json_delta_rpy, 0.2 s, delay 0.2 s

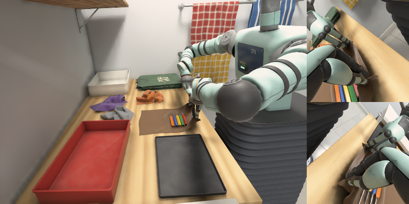R 318 -124 835, 0 0 -100, 2 100 0, 0, tips 13 34 105, 19 41 105, 5 42 106. L 322 -1 833, 0 0 -100, 1 100 0, 0, tips 11 -33 106, 19 -42 105, 4 -43 106. Base. Camera 551 714 1258, -4 -90 -43, -100 7 -5

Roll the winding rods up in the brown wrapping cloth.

{}
